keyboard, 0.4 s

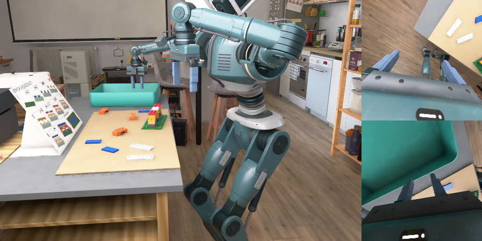R -261 364 1924, 0 100 0, 96 0 -29, 44. L 9 185 998, -1 100 0, -42 -1 91, 110. Base. Camera 487, 0 29 96, 100 2 0

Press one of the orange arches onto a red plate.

R> a64 f22 s59 q1
